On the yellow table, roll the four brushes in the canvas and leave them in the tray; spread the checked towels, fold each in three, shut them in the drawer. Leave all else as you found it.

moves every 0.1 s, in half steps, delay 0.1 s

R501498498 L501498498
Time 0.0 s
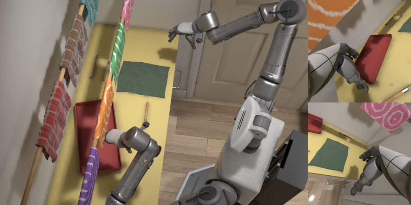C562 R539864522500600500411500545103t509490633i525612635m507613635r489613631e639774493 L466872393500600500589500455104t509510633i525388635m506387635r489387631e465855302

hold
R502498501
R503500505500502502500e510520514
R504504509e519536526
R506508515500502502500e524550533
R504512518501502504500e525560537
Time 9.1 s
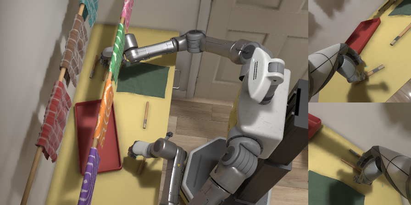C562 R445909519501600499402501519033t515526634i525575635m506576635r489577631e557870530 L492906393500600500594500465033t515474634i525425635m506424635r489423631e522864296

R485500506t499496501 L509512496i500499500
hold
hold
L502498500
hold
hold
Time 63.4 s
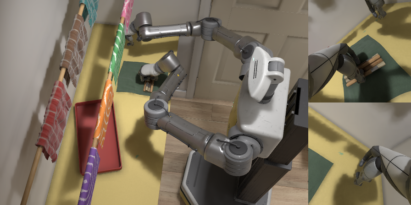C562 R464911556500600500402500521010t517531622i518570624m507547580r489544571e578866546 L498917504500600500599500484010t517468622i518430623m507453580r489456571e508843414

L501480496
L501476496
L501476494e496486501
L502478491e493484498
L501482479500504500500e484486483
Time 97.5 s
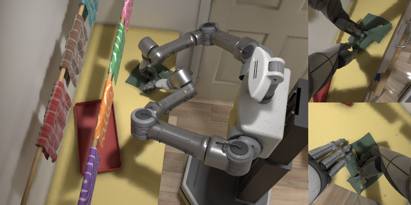C562 R506911504560579488423562515000t519551631i526562636m506557634r489555632e576871542 L517912473501596472581483444040t530395601i528345604m505335610r481344605e495832398

Rt502519491 L507514504
Rt502519490 L504510501
Rt502519490
Rt502519490
Rt502519490
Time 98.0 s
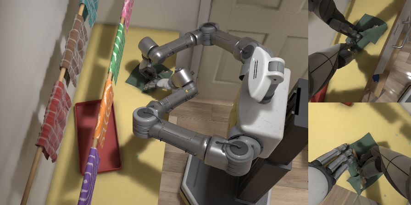C562 R506911504560579488423562515000t519551631i526562636m506557634r489555632e576871542 L519914475500596471581483444040t530395601i528345604m505335610r481344605e497834400

Rt502519490
Rt502519490
Rt502519490
Rt502519490 L501500498
Rt502519490 L501502498
Rt502519490 L503504497502498500500
Rt502519490 L508502498502494500500i501500501
Rt502519490 L514500499500490500500
Rt502519491 L521498501500488500500
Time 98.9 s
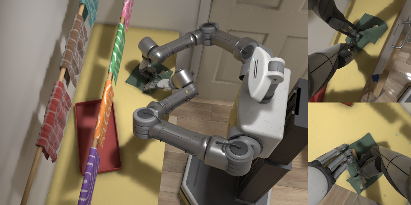C562 R506911504560579488423562515000t519551631i526562636m506557634r489555632e576871542 L520915475501596472582483445040t530395601i529344604m505335610r481344605e497835400

Rt502519491 L521498501500488500500i500501501
Rt502519490 L521498501500488500500i500500499
Rt502519490 L519498502500486500500i500501500
Rt502519490 L519498504500486500500
Rt502519490 L519498504500488500500
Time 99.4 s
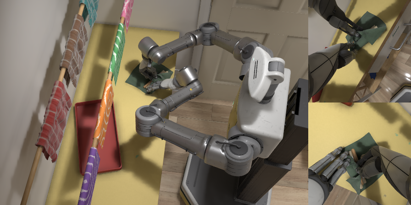C562 R506911504560579488423562515000t519551631i526562636m506557634r489555632e576871542 L525915476504596473588483455040t530395601i529345604m505335610r481344605e500838404

Rt502519490 L519500504500488500500e513502520
Rt502519490 L515500503500490500500e510500516
Rt502519490 L513498503500492500500i500499500e509504512
Rt502519490
Rt502519490 L504498499
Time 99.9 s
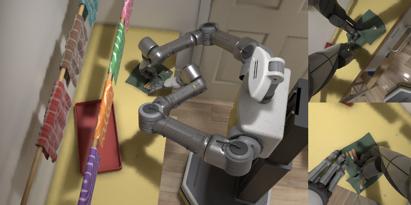C562 R506911504560579488423562515000t519551631i526562636m506557634r489555632e576871542 L529915477507596473592483464040t530395601i529345604m505335610r481344605e503839408

Rt502519490
Rt502519490
Rt502519490 Li500500499
Rt502519491
Rt502519491 Li500501500
Rt502519490 L503494497i500500501
Rt502519490 L507488496
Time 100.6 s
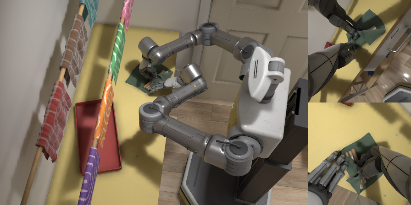C562 R506911504560579488423562515000t519551631i526562636m506557634r489555632e576871542 L529915477507596473592483464040t530395601i529345604m505335610r481344605e503840408

Rt502519490 L510482491
Rt502519490 L511476487i500499499
Rt502519490 L508476482i500498498
Rt502519490 L503478479502504501500
Rt502519490 L496480468507510504500
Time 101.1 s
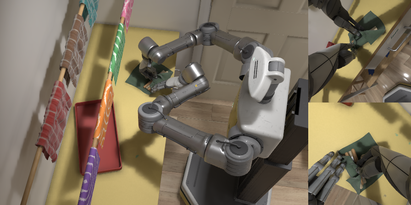C562 R506911504560579488423562515000t519551631i526562636m506557634r489555632e576871542 L531911475507596473592483464040t530395601i529344604m505335610r481344605e502838407

Rt502519490 L486482452514516505500
Rt502519490 L476486436518518506500
Rt502519490 L470488425518520506500e453478406
Rt502519490 L468490419516520506500
Rt502519490 L468492419516520506500
